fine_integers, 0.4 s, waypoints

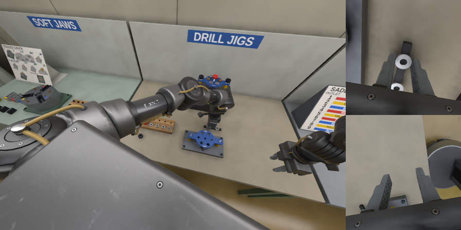R 440 -310 169, 0 0 -100, -97 -25 0, 42. L 590 6 24, 1 0 -100, 97 25 0, 27. Base. Head 28 54. Camera 115 34 711, 52 28 -81, 47 -88 0
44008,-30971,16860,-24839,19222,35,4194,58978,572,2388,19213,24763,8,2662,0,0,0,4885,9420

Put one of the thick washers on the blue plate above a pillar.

44011,-30968,16859,-24840,19224,35,4194,56745,1669,9762,19116,24871,-81,35,0,0,0,4883,9420
